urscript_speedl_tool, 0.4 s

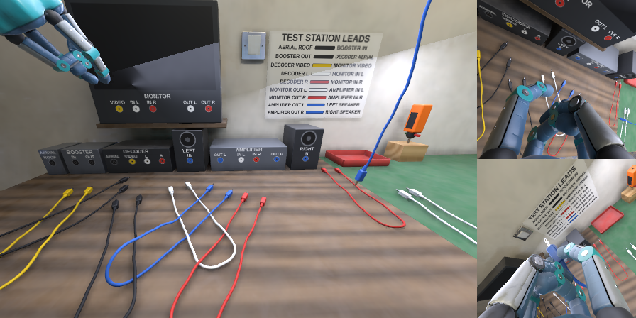R 301 -392 302, 0 55 84, 1 84 -55, 0, tips 0 16 98, 10 0 122, 0 -16 74, -10 0 121. L -244 -39 303, 23 75 62, 26 -66 70, 0, tips 0 -16 97, 15 0 123, 0 16 74, -15 0 123. Base. Head 0 20. Camera 1060, 0 35 94, 100 0 0

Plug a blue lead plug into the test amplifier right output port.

speedl(in_tool([0.000, 0.000, 0.000, 0.00, 0.00, 0.00]), a=5) # right
rq_move(255) # right
set_thumb([0.000, 0.000, 0.000]) # right
set_index([0.000, 0.000, 0.000]) # right
set_middle([0.000, 0.000, 0.000]) # right
set_ring([0.000, 0.000, 0.000]) # right
speedl(in_tool([0.000, 0.000, 0.000, 0.00, 0.00, 0.00]), a=5) # left
rq_move(255) # left
set_thumb([0.000, 0.000, 0.000]) # left
set_index([0.000, 0.000, 0.000]) # left
set_middle([0.000, 0.000, 0.000]) # left
set_ring([0.000, 0.000, 0.000]) # left
set_base([0.000, 0.000, 0.000])
set_head([0.00, 0.00])
